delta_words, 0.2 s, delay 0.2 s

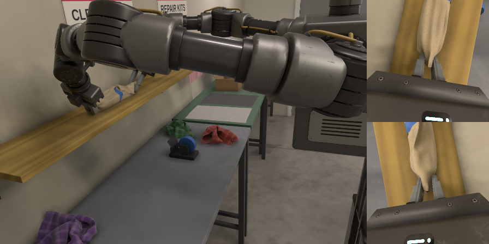R -225 275 1068, -47 80 -38, -87 -34 35, 21. L -320 275 831, -7 79 60, 87 34 -34, 16. Base. Camera 637, -3 38 92, 100 8 0

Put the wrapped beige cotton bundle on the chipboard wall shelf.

R up 3 away 1 open 16 L up 4 near 1 tipaway 0 open 20 B500500500
